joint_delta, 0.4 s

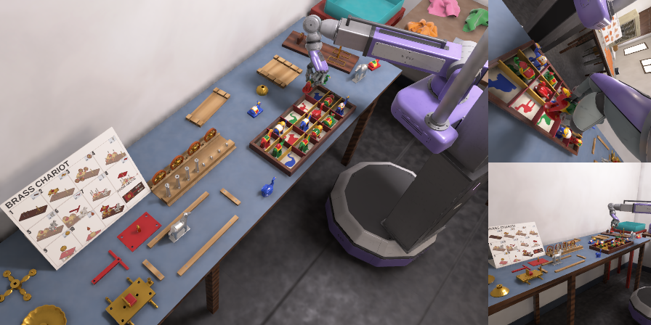R joints -38 90 99 31 -111 -159, 405 392 178, 0 38 -93, -97 -24 -10, 16, tips 15 31 122, 23 62 123, 6 63 123, -8 29 72, -16 30 63. Torso joints 682. Base. Camera -484 1370 1405, 46 -35 -82, -54 -84 5

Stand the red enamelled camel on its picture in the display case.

R499463514498498495486t502516494i499492498m500491496r500500499l501500501
